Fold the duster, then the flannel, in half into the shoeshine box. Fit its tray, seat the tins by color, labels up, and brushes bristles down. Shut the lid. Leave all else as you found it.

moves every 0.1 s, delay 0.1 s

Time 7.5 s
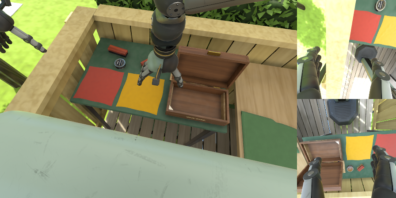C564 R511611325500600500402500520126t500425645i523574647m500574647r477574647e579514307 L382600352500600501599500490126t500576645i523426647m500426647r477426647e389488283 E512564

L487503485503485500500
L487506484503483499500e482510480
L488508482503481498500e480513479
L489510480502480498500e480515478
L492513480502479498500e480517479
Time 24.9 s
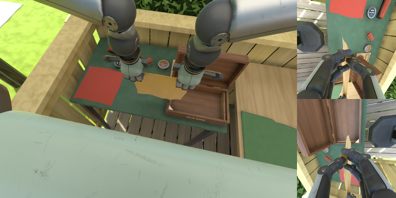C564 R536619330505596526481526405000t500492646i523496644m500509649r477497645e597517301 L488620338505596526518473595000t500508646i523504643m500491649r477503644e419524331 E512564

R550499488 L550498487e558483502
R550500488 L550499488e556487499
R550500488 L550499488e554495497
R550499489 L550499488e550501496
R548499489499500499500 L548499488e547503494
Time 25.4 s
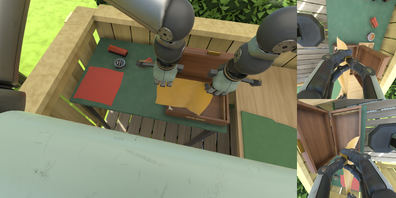C564 R563619324505596526481526406000t500492646i523496644m500509649r477497645e622520283 L515620333504597525519474595000t500508646i523504643m500491649r477503644e451516333 E512564

R545499489 L546499489e543504492
R542499490 L542499490e539504490
R535499492 L534499491
R526498493 L525499493
R517498495 L517499495
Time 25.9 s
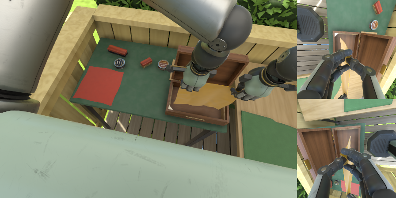C564 R588619319505597525481526405000t500492646i523496644m500509649r477497645e638526260 L541619328504597526519474595000t500508646i523504643m500491649r477503644e473517328 E512564

R509499497 L509499497
L503499499
hold
R499499499
hold
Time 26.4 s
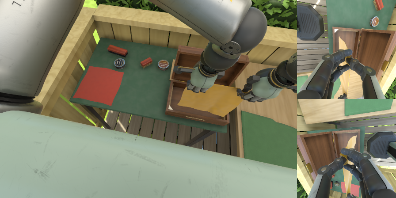C564 R593618318506597525481526405000t500492646i523496644m500509649r477497645e641528254 L545619327505597526519474595000t500508646i523504643m500491649r477503644e478518326 E512564

hold
hold
R497499500 L497500499
hold
R498499500500500501500 L497500500500499500500
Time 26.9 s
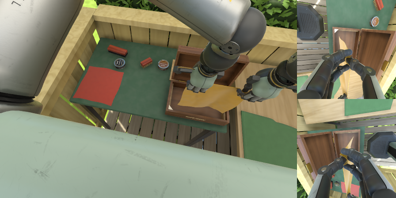C564 R592618318506597525481526405000t500492646i523496644m500509649r477497645e641528254 L545619327505597526519474595000t500508646i523504643m500491649r477503644e478518326 E512564

hold
hold
hold
hold
hold
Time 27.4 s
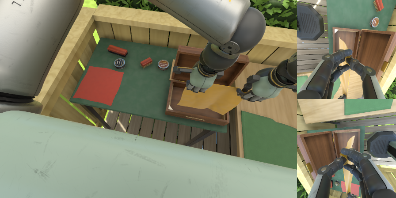C564 R592618318505597525481525405000t500492646i523496644m500509649r477497645e641528254 L544619327505597526518474595000t500508646i523504643m500491649r477503644e478518327 E512564

hold
hold
hold
R498505499 L499505498
R498512498 L498512497499500500500
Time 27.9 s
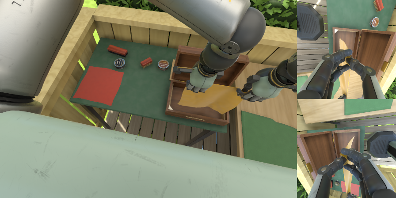C564 R592618318505597525481525405000t500492646i523496644m500509649r477497645e641528254 L545619327505597526518474595000t500508646i523504643m500491649r477503644e478518327 E512564

R498521497498500500500 L498521497498501500500
R499528498 L499528498497501500500
R499534504 L500534503499500499500
R501536510502500499500 L501537509501500499500
R503533517505500498500e499521511 L503534517504500499500
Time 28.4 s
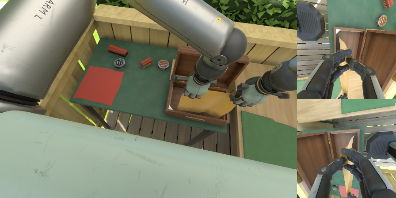C564 R592633319505597523481524405000t500493646i523496644m500509649r477497645e640533258 L545634327505597523519477595000t500508646i523504643m500491649r477504644e480527328 E512564

R504530524507500498500e498520511 L505530524507500498500
R505526527508500499500 L505526527509500497500
R505525528509500498500 L505526527509500497500
R504524528509500498500 L505525527508500498500e501530502
R505525528509500499500 L505525528508500498500e496538504
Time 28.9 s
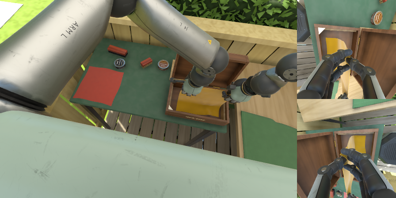C564 R595649333508593535482536409000t500493646i523496644m500509649r477497645e639543265 L548650341508593536519464591000t500508646i523504643m500491649r477504644e484538329 E512564

R505524528508500499500 L504525528508500498500e496537502
R504523527508500498500e496523507 L504524527508500498500e498532500
R504523525508500498500 L505523524507500498500e499530498
R505523522507500499500 L504522522507500498500e498530497
R503523520506499499500 L503524519506500498500e500530495
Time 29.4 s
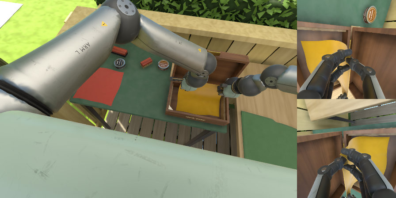C564 R598663348511587548483549415000t500493646i523495644m500509649r477497644e636554270 L551663356510588547517452586000t500508646i523505643m500491649r477504644e483556329 E512564

R501523514505500499500 L502524514505500499500e499530494
R498520497500500500500 L499520497500500500500e497523496
R496516480495500502500 L495517480494500501500
R494514473491500503500 L493515472491500501500
R493515471489500502500 L493515471489500502500
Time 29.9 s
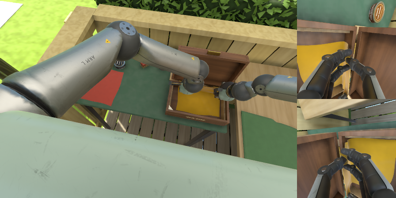C564 R598674347510588547483548414000t500493646i523495644m500509649r477497644e633560273 L551675356510588546518453586000t500508646i523505643m500491649r477504644e482569327 E512564

R493515473488500502500 L493515473488500502500
R493515475488500502500 L493515475488500502500
R494513476489500502500 L494514477489500502500
R495512477490500502500 L495512478490500502500
R496509482492500502500 L496509481492500502500
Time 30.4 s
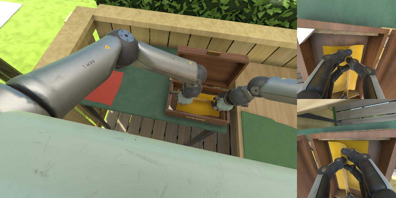C564 R595682333506596528481528406000t500493646i523495644m500510649r477497644e632562274 L548683342506596527519472594000t500507646i523505643m500491649r477504644e481574326 E512564

R497507487494500501500 L496507487495500501500
L497504493497500501500
R498500498
hold
R499499499
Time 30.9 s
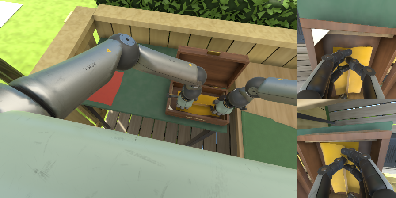C564 R595685329505598521481521404000t500493646i523495644m500510649r477497644e631563275 L547686337504598520519479596000t500507646i523505643m500490649r477504644e481577325 E512564

Rt500514493r500499499
R499498500t500503497i500511503m500496497r500509502 L499498500t500495496i500492502m500506496r500492502
R499497501t500482500i500529504m500515499r500529504 L499496501t500511499i500483503m500491498r500483503
R499496501t500472500i500542502m500524498r500541502 L499496501t500523499i500470503m500483498r500470503
R500496501t500466500i500534501 L499496501t500526500i500476502m500479499r500476502
R500496501i500522499m500519499r500522499 L499496501t500519500i500481500m500484499r500482500
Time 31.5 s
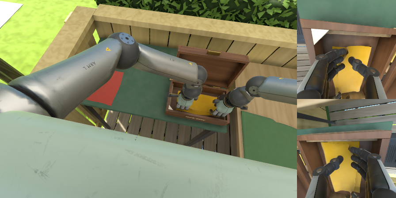C564 R595684329505598521481521404029t500478646i523525648m500524648r477525648e631563275 L547685338504598520519479596019t500518645i523485646m500481647r477485647e481576325 E512564

R499496500t500486499i500510499m500513499 L500495501t500509500i500489500m500492500r500489500
R499493500499500500500 L500489501499500500500
R500488501 L499481502498500500500
R499477503497500501500e501484503 L496470506496500500500
R496468504496500501500 L491463508495500501500
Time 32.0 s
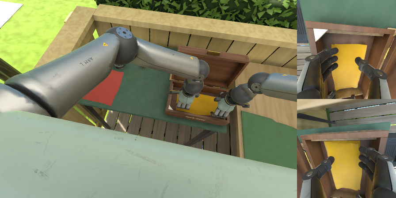C564 R595680330504598519481520404063t500459645i523540647m500540647r477540647e632561275 L547679339504598518519482596044t500531645i523471647m500470647r477470647e480573326 E512564

R484467503 L476472513496500501500
R472472500 L460487516497501501500e466487516
R459482497503501499500 L450499517497501501500e457492515
R450492494506501498500 L447505518e454497512
R447498491507500498500 L446510517e453499509
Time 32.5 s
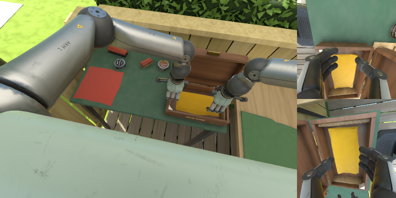C564 R581667330504598520480520404064t500459645i523540647m500540647r477540647e630554279 L529670347503599511520488597044t500531645i523470647m500470647r477470647e465565334 E512564

R448499491508500499500 L447509517
R449501491508500499500 L448509517499501500500
R448503490507500498500 L447509518
R449505489507500498500 L447509518
R449508487507500499500e453519530 L446510517499500500500
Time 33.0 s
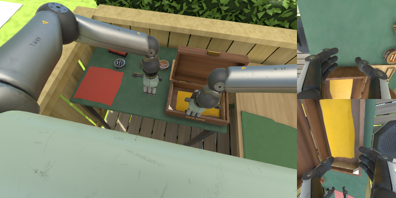C564 R554667326507594533481534408064t500459645i523540646m500540647r477540647e615561294 L501675356503599510521490597044t500531645i523470647m500470647r477470647e440564337 E512564

R451512485507500499500 L447509517
R452515484507500498500 L447509517e466496494
R454516483507500498500 L448509517499501501500
R455517483507500498500e430521515 L449508517
R455519482507500499500e418509514 L448509517
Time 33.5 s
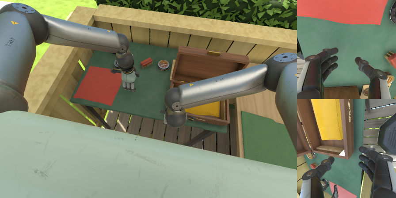C564 R528675318509589545482546413064t500459645i523540646m500540647r477540647e587575306 L472680365502600508522492597044t500531645i523470647m500470647r477470647e420563334 E512564

R455517483507500499500e416504507 L449510516
R457516484506501498500e427512496 L452513514
R462514485505501499500e444520487 L459515511
R473511488504500499500e462517487 L470514508
R483507492503500500500e474508491 L482511504
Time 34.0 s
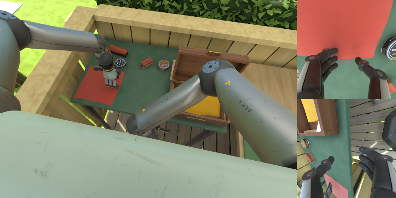C564 R506683310512583555483556419064t500459645i523540646m500540647r477540647e548582307 L448687373503600508522492597044t500531645i523470647m500470647r477470647e409564329 E512564

R492502496e487501496 L492505501500500501500
hold
hold
hold
L501499499
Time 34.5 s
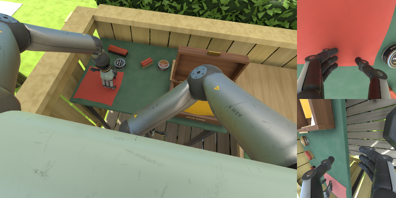C564 R502685309512582556483557420064t500459645i523540646m500540647r477540647e540584304 L444690374502600507522493597044t500531645i523470647m500470647r477470647e408565328 E512564

R501500499
R502500499 L502499499
R503500498 L503499499
hold
R501500499
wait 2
L500505499
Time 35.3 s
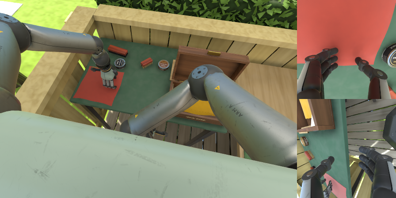C564 R503685309512582556483557420064t500459645i523540646m500540647r477540647e541584304 L444690374502600507522492597044t500531645i523470647m500470647r477470647e408565328 E512564

L499512498499500500500
L499514498
L500510499
L500508499
L500506499
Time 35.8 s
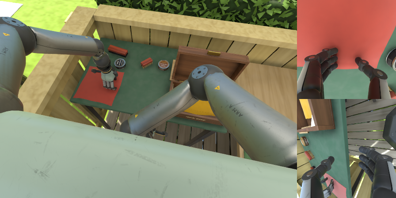C564 R503685309512582556483557420064t500459645i523540646m500540647r477540647e541584305 L444694374502600506522494597044t500531645i523470646m500470647r477470647e410568329 E512564

L500505499
Li500499501
hold
hold
L502504498
L507504497i500499501
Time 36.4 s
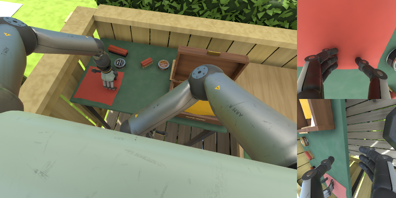C564 R503685309512582556483557420064t500459645i523540646m500540647r477540647e541584305 L444694374502600505522495597044t500531645i523471646m500470646r477470646e410568329 E512564

L514503494
L524503490i500498501m500500501
L532503487
L538503484i500497501r500498501
L542503482501499499500
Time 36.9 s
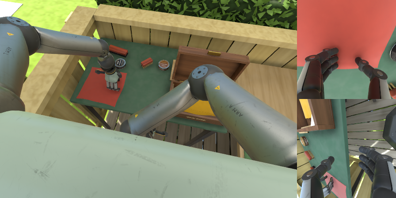C564 R503685309512582556483557420064t500459645i523540646m500540647r477540647e541584305 L451693371501600506523494597042t500531645i523471646m500471646r477471646e413569330 E512564

L543503481r500497501
L543503481i500497501m500497500
L544503482i500496501
L544503482m500496500r500496501
L544503481500499499500m500497501
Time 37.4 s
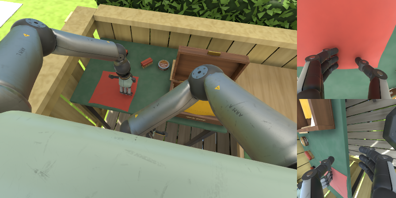C564 R503685309512582556483557420064t500459645i523540646m500540647r477540647e541584305 L471693364501600506522494597043t500531645i523471646m500471646r477471646e423572332 E512564

L543503481
L543503482i500496501r500496501
L543502482r500496501
L542503482r500496501
L539503483501499499500
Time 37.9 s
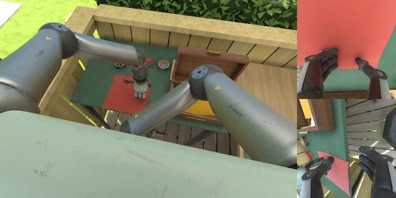C564 R503685309512582556483557420064t500459645i523540646m500540647r477540647e541584305 L492693356501600506522494597044t500531645i523470647m500470647r477470647e437576333 E512564

L536503484
L530503487
L522503490500499498500
L515503492
hold
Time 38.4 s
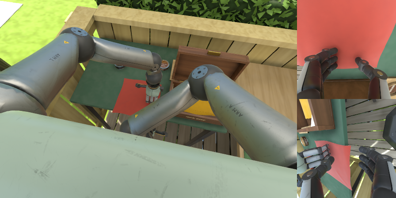C564 R503685309512582556483557420064t500459645i523540646m500540647r477540647e541584305 L507693351501600506522494597044t500531645i523469647m500470647r477469647e448579333 E512564

Lm500499500r500498500
hold
hold
R501500500 L504494497t500503500i500495501m500496500r500496501
R500500502 L501486497502499499500t500506500i500490501m500491500r500491500
R500501504500499499500 L484481502505499499500t500510500i500490500m500490500r500491500
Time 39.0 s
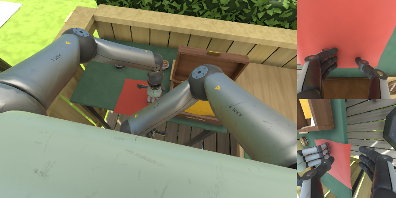C564 R503685309512582556483557420064t500459645i523540646m500540647r477540647e541584305 L509693349502600506521494598045t500532645i523468647m500469647r477468647e449579333 E512564

R499502505 L466481504509500498500i500494499m500493500
R499505505 L454484502512500497500i500498499r500497500
R499508505e507507498 L450490494513499497500m500499500
R500511503e510511497 L452495482513499497500
R502512502e509511496 L456499471513500498500e451498485
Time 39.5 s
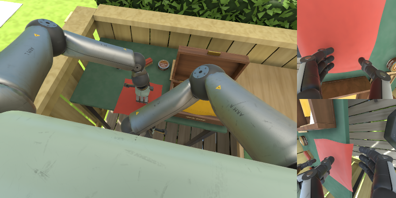C564 R503687312512582556484557420064t500459645i523540646m500540647r477540647e542585304 L492684349505597523519477595063t500541645i523460647m500460647r477460647e426572333 E512564

R501513501e508510496 L459502464513500498500e455501482
R501512501e507509496 L463503464513500497500e455506477
R501510500e505507497 L469504469510500498500e458509474
R501508500e504505498 L476503477508499498500e468508477
R501507501e504504498 L480502479507499498500e478504483
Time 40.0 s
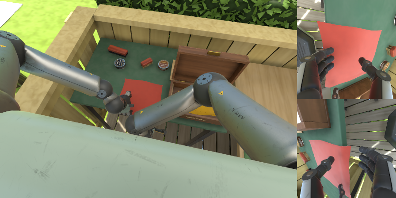C564 R503694314512582556484557420064t500459645i523540646m500540647r477540647e546590302 L471685333509590544518455588064t500541645i523460647m500460647r477460647e401574322 E512564

R502506501e504504499 L482503480507500498500e490502493
R501505502e504503499 L482507482506500498500e499507496
R501505503e504502499 L482510484506500499500e498519490
R501504504e505501500 L484513487507500499500e495528481
R502503504e506501500 L490522494e495530479
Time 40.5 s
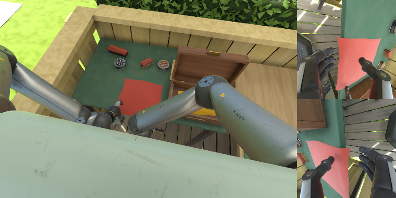C564 R503697315512582556484557420064t500459645i523540646m500540647r477540647e548592301 L460688323511584553516446582064t500541645i523460647m500460647r477460647e394579315 E512564

R502501504e507501500 L498528503e498525482
R502501504e507502500 L503522510e497517486
R502500503e507503499 L504511513e495509489
R501500501 L503503509e496503494
L501500502
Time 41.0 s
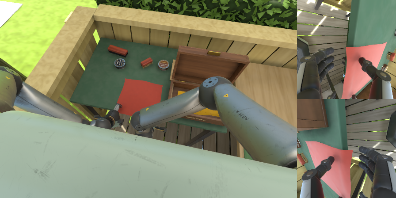C564 R504698317512582556484557420064t500459645i523540646m500540647r477540647e551594301 L458699324512582557516442580064t500541645i523460647m500460647r477460647e392590306 E512564

hold
hold
R500498505t500502500i500498500m500498500r500498500e506501500 L500498506t500498500i500502500m500502500r500502500e495499496
R499497510501500501500t500505500i500495500m500495500r500495500e510502500 L500496512t500495500i500505500m500505500r500505500e491498493
R500499511e510501500 L500498512e494498495
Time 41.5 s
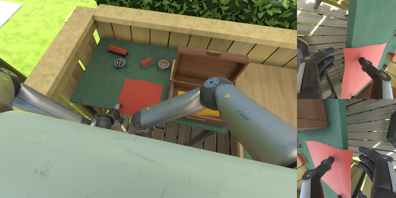C564 R504698319512582556484557420064t500459645i523540646m500540647r477540647e552594301 L458699327512582557516442580063t500541645i523460647m500460647r477460647e391589305 E512564

R501499508t500505500i500495500m500495500r500495500e508501500 L501499509t500495500i500505500m500505500r500505500e498499499
R501495503t500505500i500495500m500495500r500495500e508502499 L502494503t500495500i500505500m500505500r500505500e497498498
R501491498t500505500i500495500m500495500r500495500e509504498 L501489499t500495500i500505500m500505500r500505500e493497495
R501487497t500505500i500495500m500495500r500495500 L500486497t500495500i500505500m500505500r500505500e491497492
R500485497t500505500i500495500m500495500r500495500 L499486496t500495500i500505500m500505500r500506500e491496493
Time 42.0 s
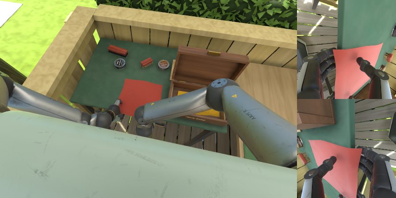C564 R504696322512582557484558420050t500465645i523533647m500533647r477533647e557595301 L458696330512582556516442580050t500535645i523467647m500467647r477467647e387588302 E512564

R500485498t500505500i500495500m500495500r500494500 L500486497t500495500i500505500m500505500r500506500
R500487498t500505500i500495500m500495500r500494500 L500487499t500495500i500505500m500505500r500506500
R501492499t500506500i500495500m500495500r500494500 L500492499t500494500i500505500m500505500r500506500
R501497498t500506500i500495500m500495500r500494500 L501496498t500494500i500505500m500505500r500506500
R500499498t500506500i500495500m500495500r500494500 L501499498t500494500i500505500m500505500r500506500
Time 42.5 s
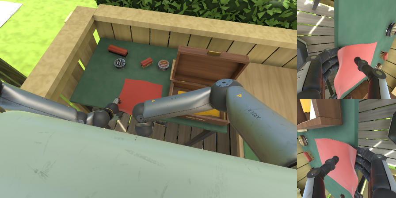C564 R503689321511582557484558420037t500472645i523526647m500526647r477525647e559595301 L458690330512582556516442580037t500528645i523474647m500474647r477475647e384585300 E512564

R500500498t500506500i500495500m500495500r500494500 L500500498t500494500i500505500m500505500r500506500
R500501498t500506500i500495500m500495500r500494500 L500501497t500494500i500505500m500505500r500506500
R500501497t500506500i500495500m500495500r500494500 L500502497t500494500i500505500m500505500r500506500
R500501497t500506500i500495500m500495500r500494500 Lt500494500i500505500m500505500r500506500
R500502497t500506500i500495500m500495500r500494500 L500501498t500494500i500505500m500505500r500506500
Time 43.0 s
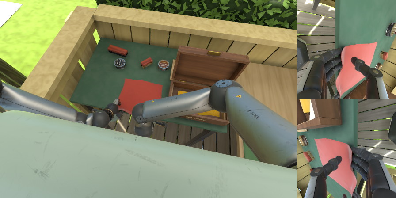C564 R503689321511582557484558420022t500480645i523519647m500519647r477517647e559596300 L458690329512582556516442580021t500520645i523481647m500481647r477483647e384586300 E512564

Rt500506500i500495500m500495500r500494500 L500501497t500494500i500505500m500505500r500506500
R500501497t500506500i500495500m500495500r500494500 L501501497t500494500i500505500m500505500r500506500
R500501497t500506500i500495500m500495500r500494500 L501501498t500494500i500505500m500505500r500506500
R501501497t500506500i500495500m500495500r500494500 L500502498t500494500i500505500m500505500r500506500
R501501498t500506500i500495500m500495500r500494500 L500502497t500494500i500505500m500505500r500507499
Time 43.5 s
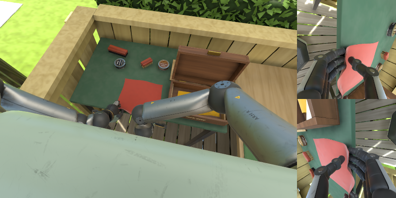C564 R503690320511582557484558420009t500487645i523513647m500513647r477509647e558597300 L458691328512582556516442580008t500513645i523487647m500487647r477491647e384586300 E512564

R500502498t500506500i500495500m500495500r500494500 L500501497t500494500i500505500m500506500r500507499
R500501498t500506500i500495500m500495500 Lt500494500i500505500m500506500
Rt500507499i500495500m500494499r500496499 L500500499t500493499i500505500m500507499
R501500498i500494500m500492499r500498499 Lt500497499i500506500m500503499
Rt500505498i500499499m500496498r500498499 Lt500495498i500501500m500505498
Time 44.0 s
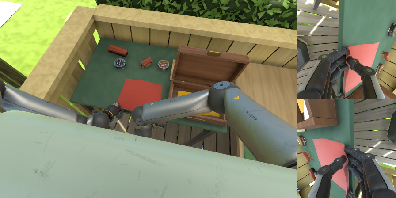C564 R503691319511582557484558420000t500492647i523505647m500510648r477501647e558597300 L457692328512582556516442580000t500508647i523495647m500491649r477499646e384587300 E512564

Rt500510496i500497499m500492497r500497499 Lt500490496i500502499m500508497r500503499
Rt500515493i500496498m500490496r500494498 L501499499t500485493i500504497m500511496r500506498
Rt500517491i500494497m500488495r500493496 Lt500483491i500505497m500512495r500507497
Rr500494497 Lt500483491
hold
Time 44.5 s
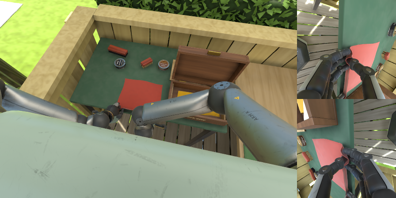C564 R503691319511582557484558420000t500494646i523499644m500511648r477498646e558597300 L457692328512582556516442580000t500508647i523501644m500490648r477502646e385587300 E512564

Ri500499500
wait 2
R501495501499501500500 L500495500
R502489503498501501500 L501489502499500501500
R502481504497500501500 L501481504497500501500
R503474507496500501500e506485509 L502474506496500501500
